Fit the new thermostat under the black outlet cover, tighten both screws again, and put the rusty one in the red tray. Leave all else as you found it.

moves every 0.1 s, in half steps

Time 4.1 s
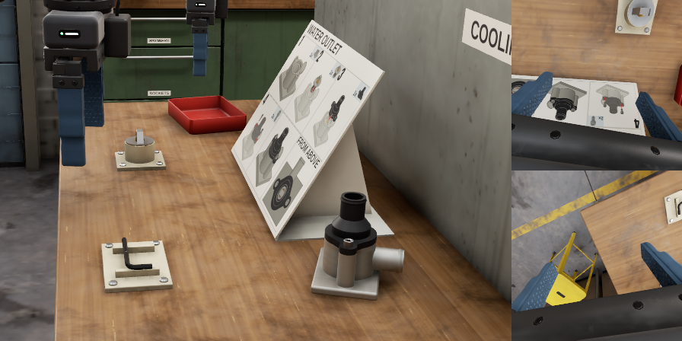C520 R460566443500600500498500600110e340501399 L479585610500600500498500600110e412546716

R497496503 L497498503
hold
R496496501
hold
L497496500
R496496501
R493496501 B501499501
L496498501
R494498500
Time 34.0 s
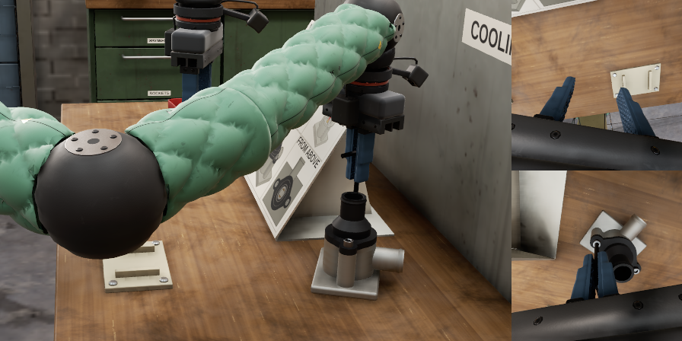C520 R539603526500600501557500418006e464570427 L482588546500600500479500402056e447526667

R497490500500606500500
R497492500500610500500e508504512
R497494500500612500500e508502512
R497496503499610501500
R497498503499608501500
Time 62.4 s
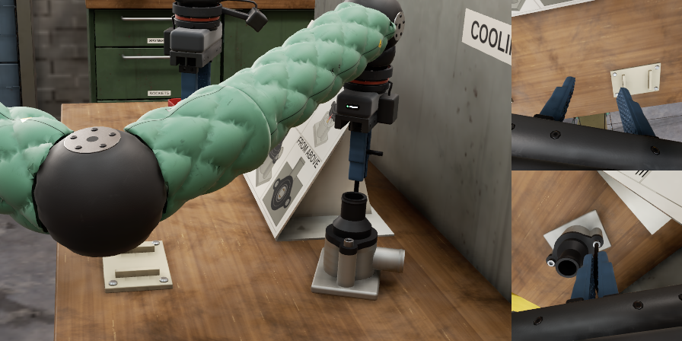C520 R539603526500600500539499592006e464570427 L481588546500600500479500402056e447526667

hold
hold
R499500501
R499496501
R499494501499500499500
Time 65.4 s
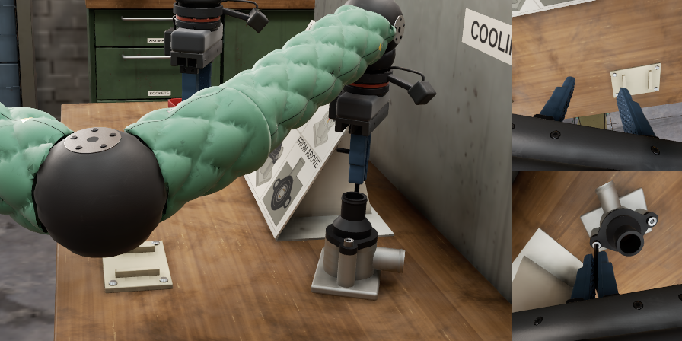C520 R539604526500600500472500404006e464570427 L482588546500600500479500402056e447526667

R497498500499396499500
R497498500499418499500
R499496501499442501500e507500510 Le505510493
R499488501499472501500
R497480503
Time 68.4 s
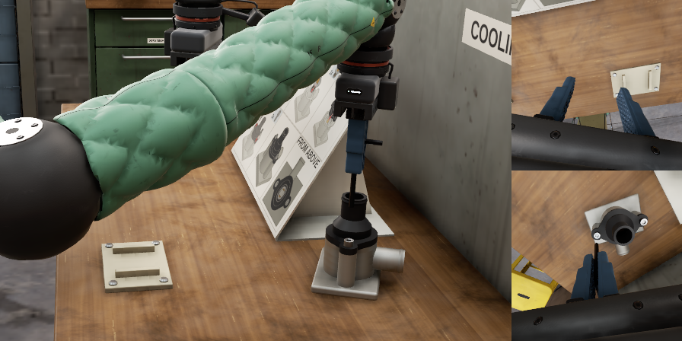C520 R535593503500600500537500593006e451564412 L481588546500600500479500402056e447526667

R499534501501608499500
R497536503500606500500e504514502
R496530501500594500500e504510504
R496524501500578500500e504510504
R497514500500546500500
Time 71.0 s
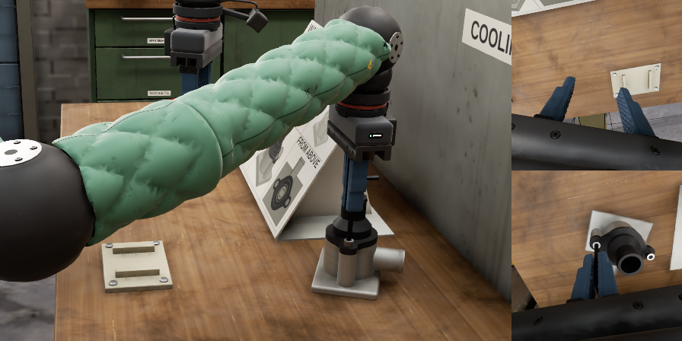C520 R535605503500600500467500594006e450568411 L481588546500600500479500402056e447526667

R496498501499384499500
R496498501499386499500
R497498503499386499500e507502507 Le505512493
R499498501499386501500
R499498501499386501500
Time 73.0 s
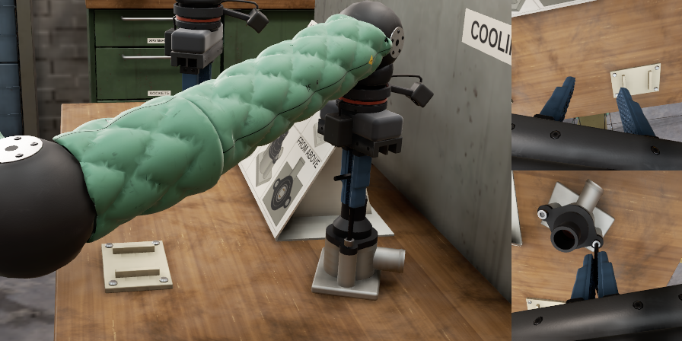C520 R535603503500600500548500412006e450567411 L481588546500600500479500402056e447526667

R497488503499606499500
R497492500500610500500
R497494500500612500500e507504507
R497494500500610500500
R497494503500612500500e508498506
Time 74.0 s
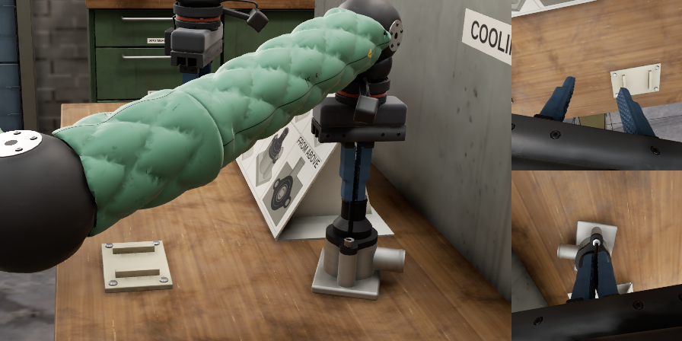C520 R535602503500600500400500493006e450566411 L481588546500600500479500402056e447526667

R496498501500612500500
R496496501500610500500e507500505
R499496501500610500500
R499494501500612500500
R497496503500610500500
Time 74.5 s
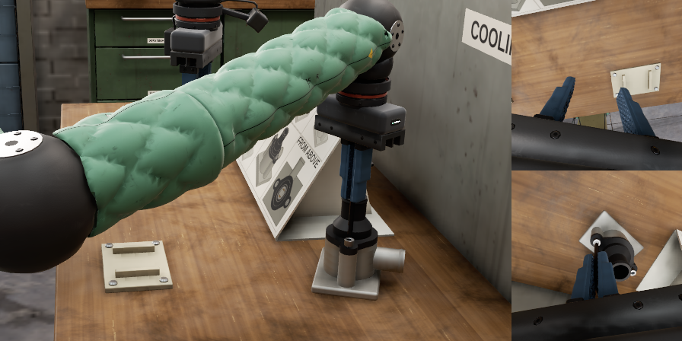C520 R535602503500600500440500580006e450566411 L481588546500600500479500402056e447526667

R497496503501612499500e507502505
R499498501500610500500
R497496500500610500500
R496496501500610500500
R496496501499612499500e508500506
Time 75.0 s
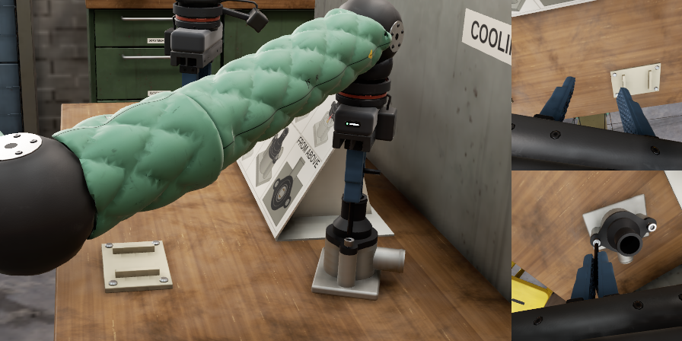C520 R535602503500600500537500593006e450567411 L481588546500600500479500402056e447526667

R499496501500610500500
R499494501501608499500
R497496503500608500500
R497496503500596500500e508500506
R499496501500574500500
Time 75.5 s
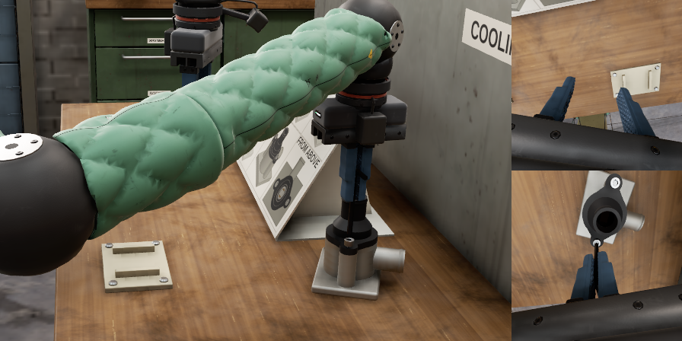C520 R535602503500600500597500523006e450566411 L481588546500600500479500402056e447526667

R497494500499544499500
hold
R497496503500504500500
hold
hold
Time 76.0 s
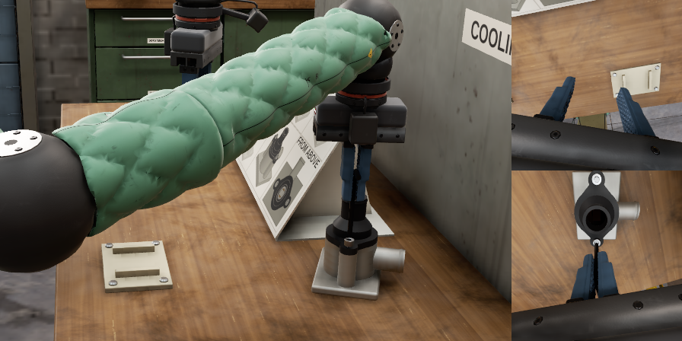C520 R535602503500600500600500503006e450566411 L481588546500600500479500402056e447526667

R497502500
R497508500
R497512500
R497512503
R497506503
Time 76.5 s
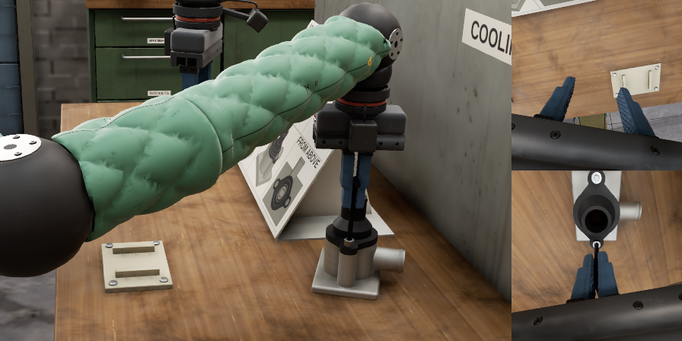C520 R535605503500600500600500503006e450567411 L481588546500600500479500402056e447526667

hold
hold
R499498501500476500500
R499498501500450500500
R499498501500420500500
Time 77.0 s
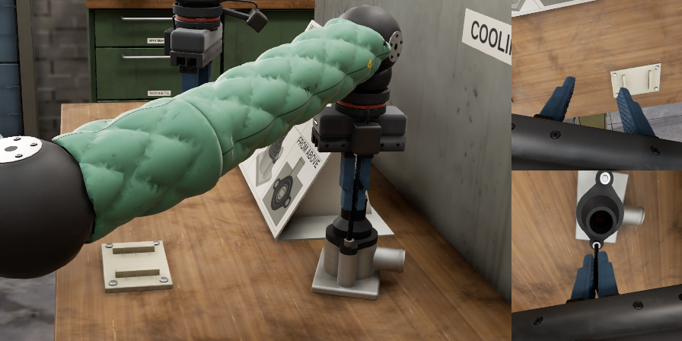C520 R535605503500600500598500520006e450568411 L481588546500600500479500402056e447526667

R499498501500402500500e507500505
R499498501500390500500
R499498501500388500500
R499498501499388499500
R497498503499390499500e505504506
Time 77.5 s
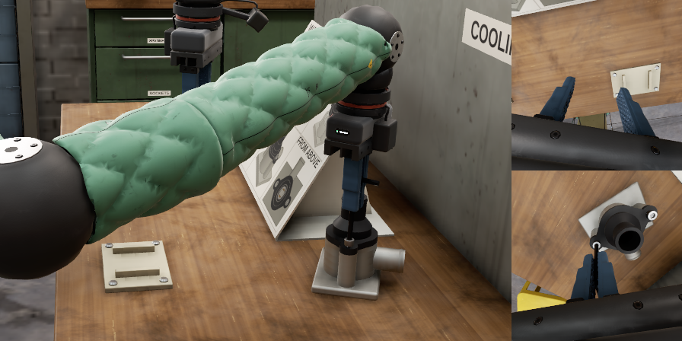C520 R535605503500600500540500592006e450568411 L481588546500600500479500402056e447526667

R496498501500390500500
R497498500500388500500e505502506
R497498500500388500500
R499498501500388500500
R497498503499388499500e508502509 Le503510494
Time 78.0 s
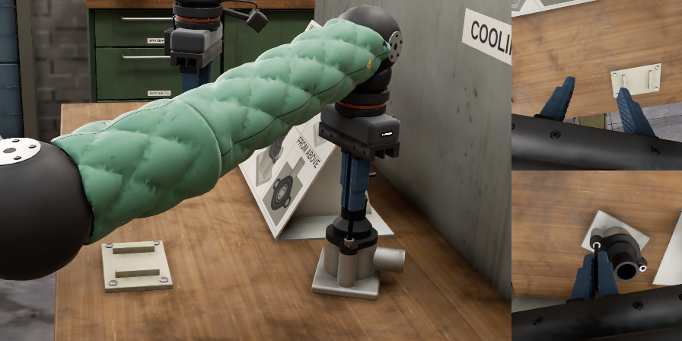C520 R535605503500600501443499582006e450568411 L481588546500600500479500402056e447525667

R497498503499390499500
R496498501499388499500
R497498500499388501500e508500506
R497498500499388501500
R497498500499386499500
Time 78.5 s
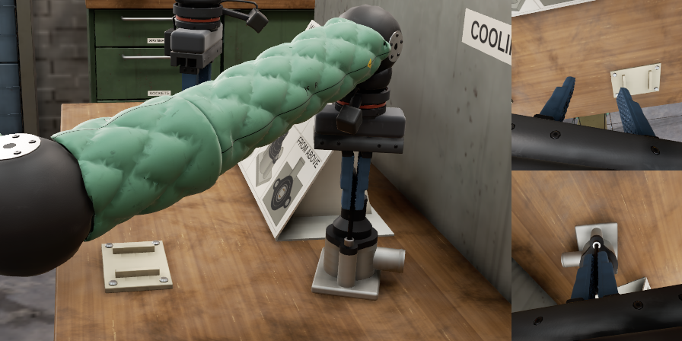C520 R535605503500600500400500495006e450567411 L481588546500600500479500402056e447526667

R497498500499390499500
R497498500499388499500e507504507
R499498501499390499500
R499498501499388499500
R497498500499386499500e508504509 Le505512493
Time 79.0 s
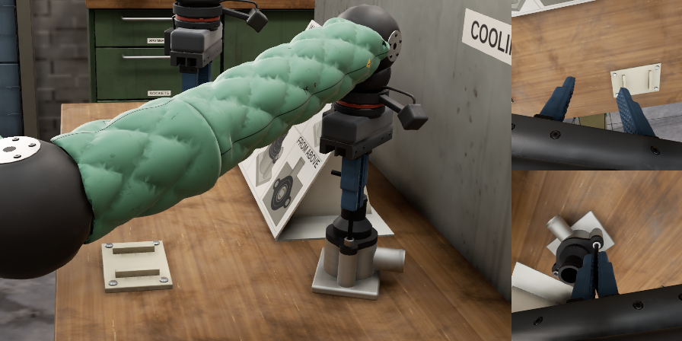C520 R535605503500600500451500413006e450568411 L481588546500600500479500402056e447525667

R497498500500390500500
R497498500500388500500
R499498501499390499500e510500508
R499498501499408499500
R499498501499432499500
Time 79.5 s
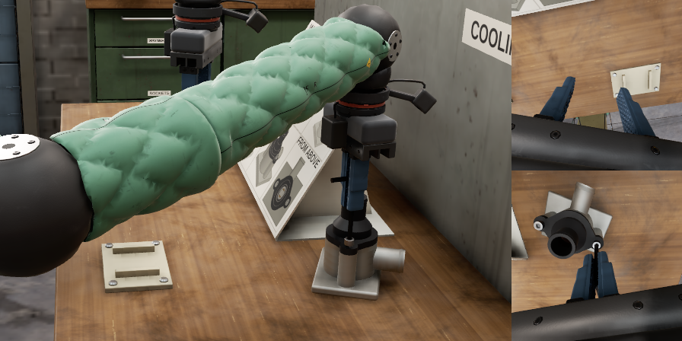C520 R535605503500600500544500410006e450567411 L481588546500600500479500402056e447526667

R499492501500462500500
R499484501500488500500
R499480501500534500500
R497482503499578499500
R497488503499604499500e507500507
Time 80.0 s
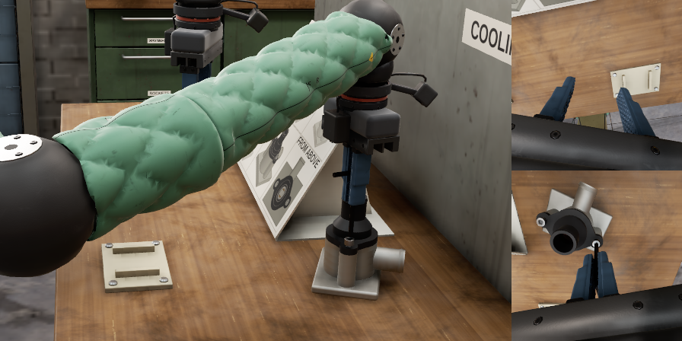C520 R535603503500600500534500406006e450567411 L481588546500600500479500402056e446526667

R496490501499608499500e508496506
R496492501500608500500e505498506
R497496503501612499500e507506507
R499494501500612500500
R499496501500612500500
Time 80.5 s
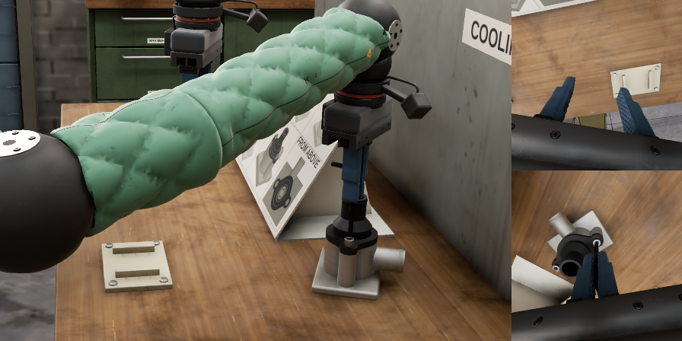C520 R535602503500600500439500421006e450566411 L481588546500600500479500402056e447525667

R499496501500610500500e508502506
R497496503500612500500
R496494501500612500500
R497496503500612500500e508504506
R499496501500610500500
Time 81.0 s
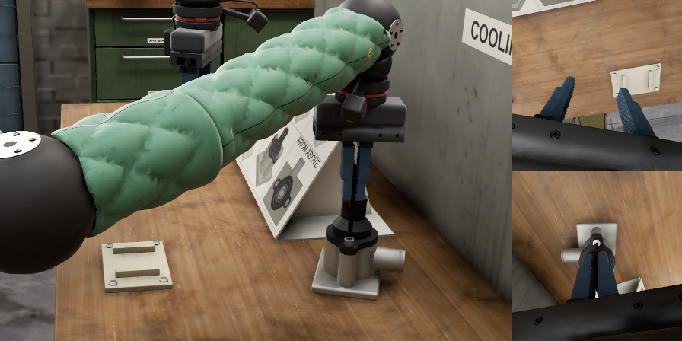C520 R535602503500600500400500509006e450566411 L481588546500600500479500402056e447525667

R499496501500610500500
R496496501500610500500e508502506
R496496501500612500500
R499496501500610500500
R499498501500610500500e508504506
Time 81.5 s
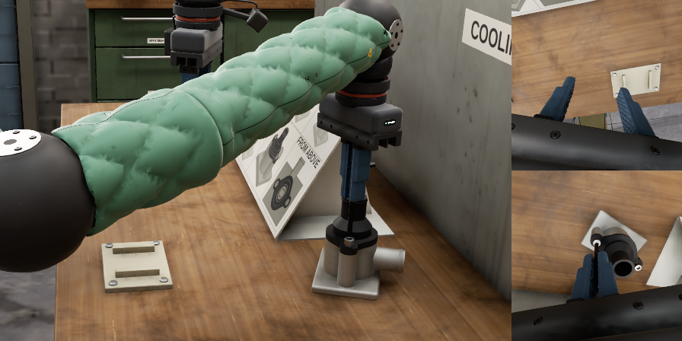C520 R535602503500600500454500589006e450566411 L481588546500600500479500402056e447525667

R499496501500612500500
R497494503501610499500
R497496503501612499500e508504506
R496496501500612500500
R497496500500610500500
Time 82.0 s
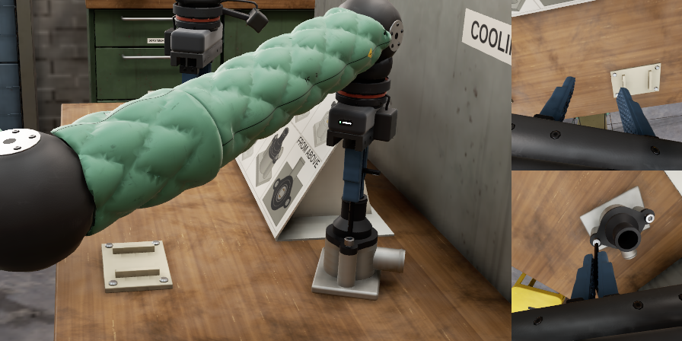C520 R535602503500600500551500586006e450566411 L481588546500600500479500402056e447525667

R499496501500610500500e508504506
R499496501500610500500
R497494503500598500500
R496496501500578500500e508504506
R496496501499552499500
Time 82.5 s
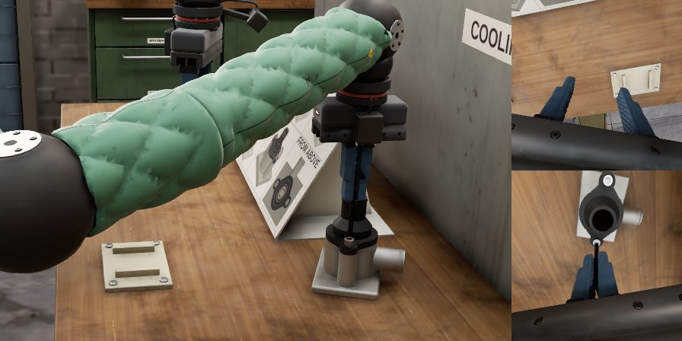C520 R535602503500600500599500513006e450566411 L481588546500600500479500402056e447525667

R499496501499522499500
R499496501500506500500
hold
hold
R497500503
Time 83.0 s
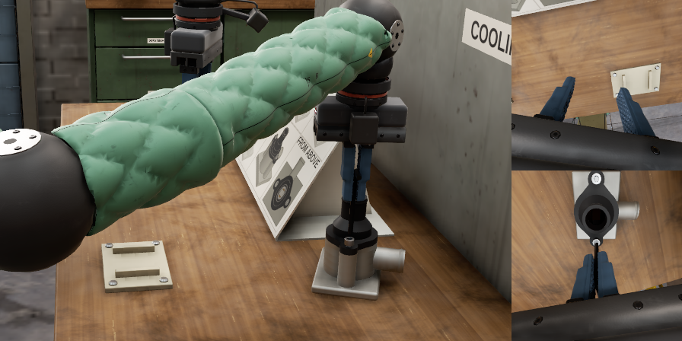C520 R535602503500600500600500503006e450566411 L481588546500600500479500402056e447525667

R497504503
R496510501
R496512501
R499510501
hold
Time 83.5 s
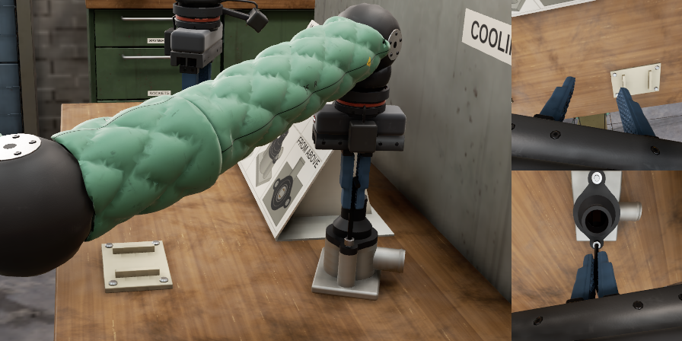C520 R535605503500600500600500503006e450567411 L481588546500600500479500402056e447525667

hold
R496498501500496500500
R497498500500478500500
R499498501500452500500
R499498501500422500500e508498506
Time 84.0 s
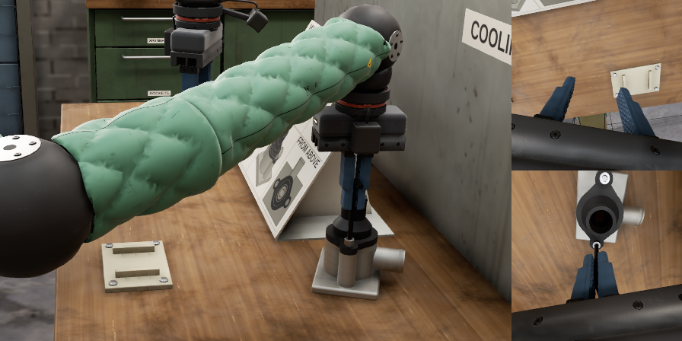C520 R535605503500600500598500519006e450567411 L481588546500600500479500402056e447525667

R499498501500400500500
R499498501500390500500
R497498503499388499500
R497498503499390499500e507502505
R499498501500388500500
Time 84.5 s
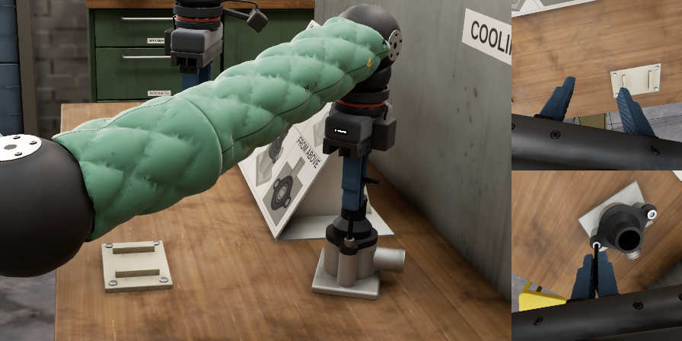C520 R535605503500600500541500591006e450567411 L481588546500600500479500402056e447525667

R499498501500386500500
R499498501500390500500
R497498503500388500500e508500506
R497498503500388500500
R496498501499386499500
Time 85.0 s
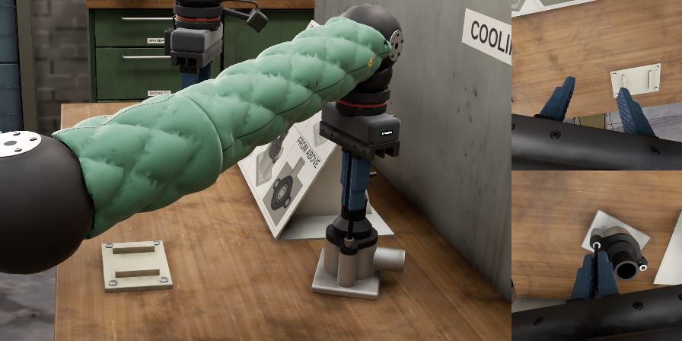C520 R535605503500600500444500583006e450566411 L481588546500600500479500402056e447525667

R496498501499388499500
R497498500500388500500e507506507
R497498500500390500500 Le507512493
R497498500500390500500e508498506
R497498503499390499500
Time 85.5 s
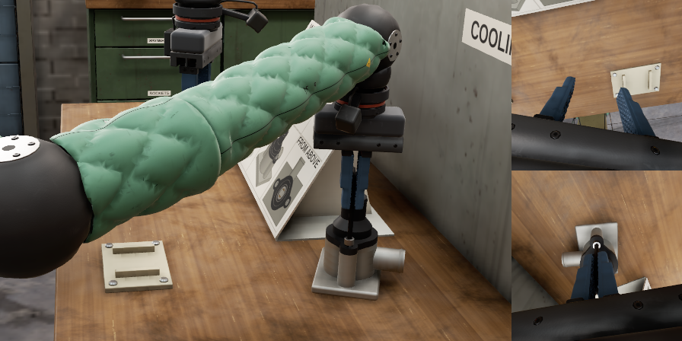C520 R535605503500600501400500496006e450567411 L481589546500600500479500402056e447526667

R497498503497388500500
R499498501499386499500
R497498500500388500500e505506506
R497498500500390500500
R497498500500388500500
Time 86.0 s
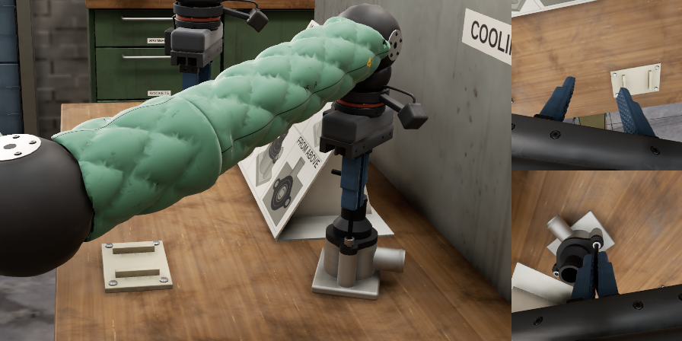C520 R535605503500600500450500413006e450567411 L481588546500600500479500402056e447525667

R497498500500388500500e507504507 Le505514493
R499498501499388499500
R499498501499392499500
R499498501500408500500e508500506
R499498501500430500500
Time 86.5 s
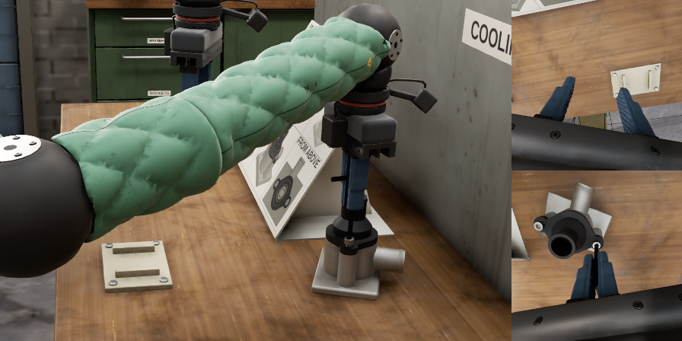C520 R535605503500600500543500410006e450567411 L481588546500600500479500402056e447526667

R499492501499460499500
R499484501499486499500
R499480501501534499500
R496480501501580499500
R496486501500604500500
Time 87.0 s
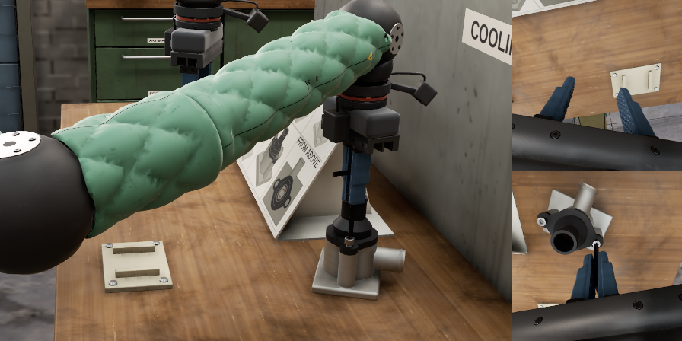C520 R535602503500600500534500406006e450566411 L481588546500600500479500402056e447526667

R497490503500610500500e510500508
R497494503500610500500e508498509
R497494503500612500500
R499496501500612500500
R499496501500612500500e510504508
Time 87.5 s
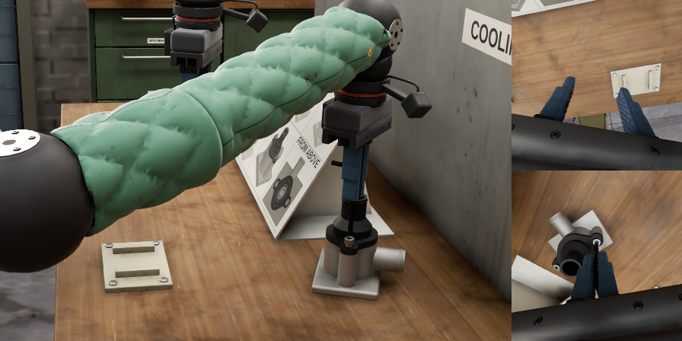C520 R535602503500600500439500421006e450566411 L481588546500600500479500402056e447526667

R496496501500610500500
R496496501500612500500
R499496501500608500500e511502509
R499496501500612500500
R497496503500610500500
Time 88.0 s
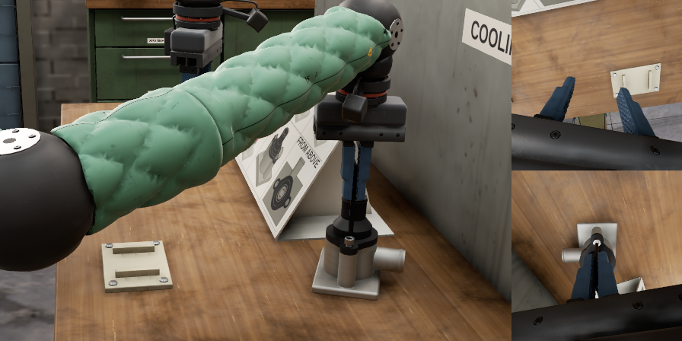C520 R535602503500600500400500509006e450566411 L481588546500600500479500402056e447525667

R497496503500610500500e510502508
R499496501500610500500
R499494501500612500500
R496496501500610500500e508504506
R497496503500612500500
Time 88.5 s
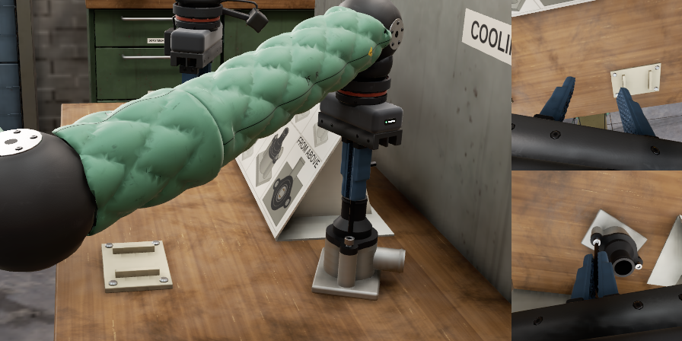C520 R535602503500600500455500589006e450566411 L481588546500600500479500402056e447525667

R499496501501610499500e508502506
R499496501501610499500
R497496500500612500500e508502506
R496496501500612500500
R497496503500610500500
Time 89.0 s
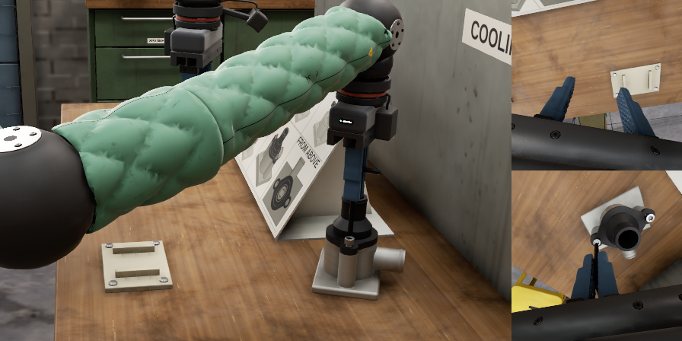C520 R535602503500600500551500586006e450565411 L481588546500600500479500402056e447525667

R497496503500610500500e507502507 Le505510493
R499496501500612500500
R497494500501600499500
R496496501501580499500
R496496501500552500500e507500507 Le506510492
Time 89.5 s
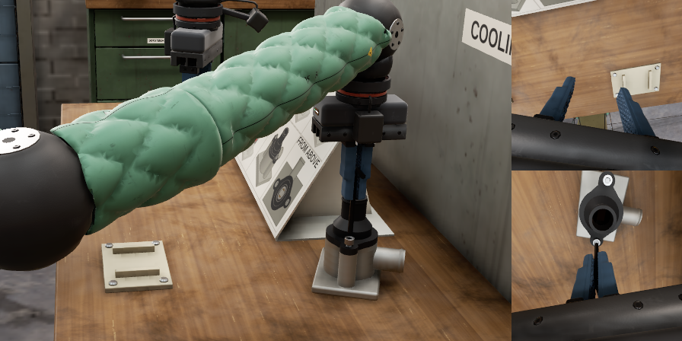C520 R535602503500600500599500513006e450566411 L481588546500600500479500402056e447525667

hold
R499496501500506500500
hold
hold
R497498503
R497504503
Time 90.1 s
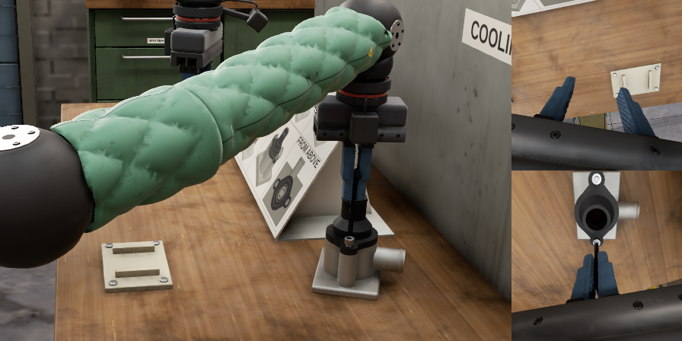C520 R535602503500600500600500503006e450565411 L481588546500600500479500402056e447525667

R497510503
R497512500
R497508500
hold
hold
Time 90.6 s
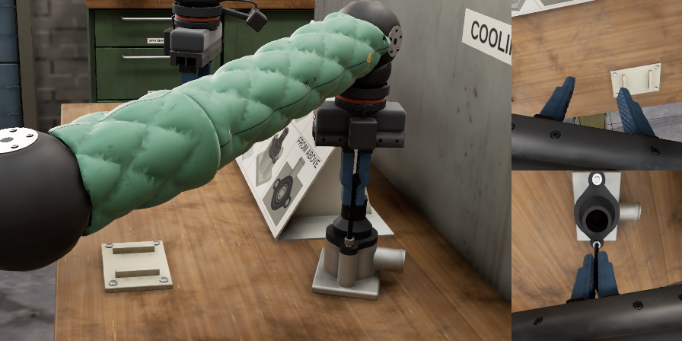C520 R535604503500600501600500503006e450566411 L481588546500600500479500402056e447525667

hold
R499500501
R499496501
R497494500
R497496500499500499500
